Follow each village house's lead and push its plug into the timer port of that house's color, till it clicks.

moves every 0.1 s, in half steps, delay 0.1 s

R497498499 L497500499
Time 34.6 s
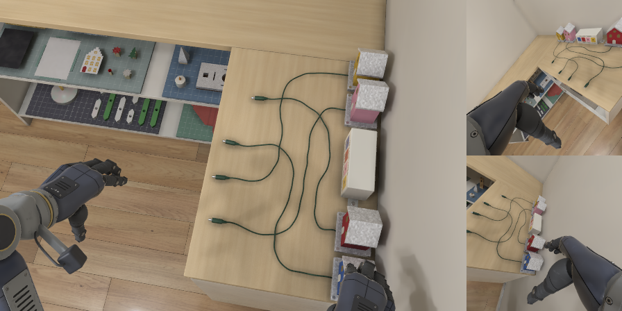C567 R535676262499600500549500587096t515488623i521606624m504606625r487607622l472604602e519678183 L436673301500600500451500413096t515512623i521394624m504394625r487393622l472396602e437669223

R497492499 L497494499
R497480499e501482502 L497480499e501482502
R497464499e500466500 L497464499e501464502
R496452498e501456502 L496452498e502456503
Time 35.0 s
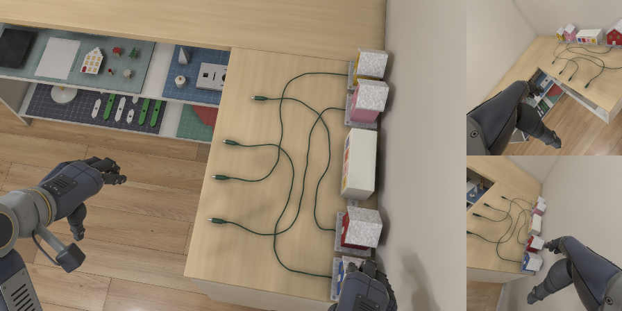C567 R535672262499600500549500587096t515488623i521606624m504606625r487607622l472604602e519674183 L436669302500600500451500413096t515512623i521394624m504394625r487393622l472396602e437664223

R496450498e503454505 L496450498e503454505
R497454499e502458503 L496456500e502458503
R497460499e500460500 L496462500e498462501
R497464499e499462498 L497466499e497464499
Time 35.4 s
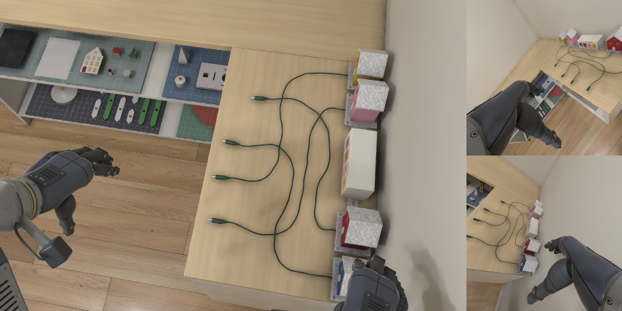C567 R535662262499600500549500587096t515488623i521606624m504606625r487607622l472604602e520664183 L436659302500600500451500413096t515512623i521394624m504394625r487393622l472396602e437655224

R497472499e495468496 L497472499e494468494
R496486498
hold
hold
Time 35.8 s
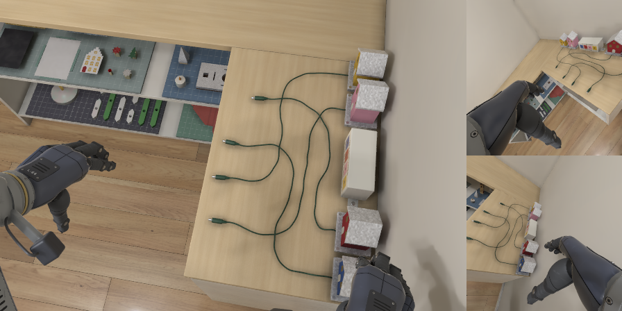C567 R535659261499600500549501587096t515488623i521606624m504606625r487607622l472604602e519660182 L436655301500600500451500413096t515512623i521394624m504394625r487393622l472396602e436651223

hold
hold
L496498498
B501503497
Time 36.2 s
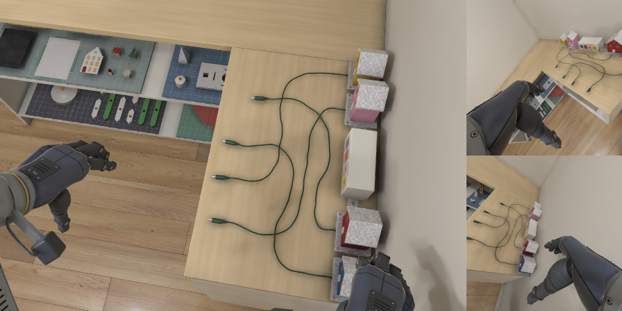C567 R535658262499600500549501587096t515488623i521606624m504606625r487607622l472604602e519660183 L436655302500600500451500413096t515512623i521394624m504394625r487393622l472396602e436651223

B502508491
B504514484
B506520477
B508526471
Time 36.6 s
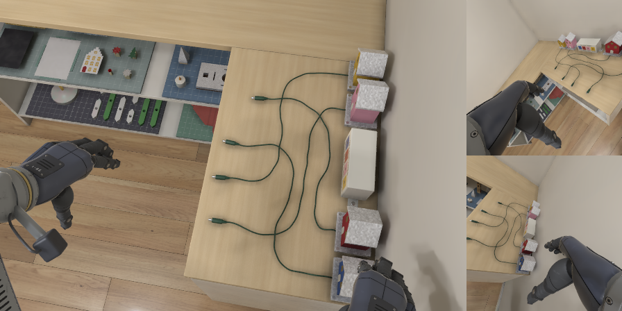C567 R535658259499600500554500584096t515488623i521606624m504606625r487607622l472604602e515660182 L438655305500600500446500416096t515512623i521394624m504394625r487393622l472396602e434651226

B509532465
B511536460
B513541454
B515545449
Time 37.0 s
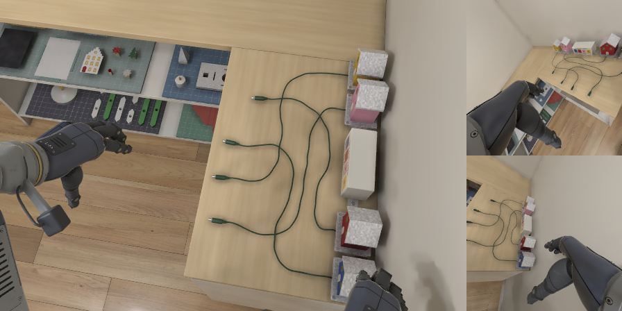C567 R533658256499600500563500578096t515488623i521606624m504606625r487607622l472604602e504660181 L442655312500600500437500422096t515512623i521394624m504394625r487393622l472396602e429651235

B516549444
B517553440
B519556436
R496498502 B520559433
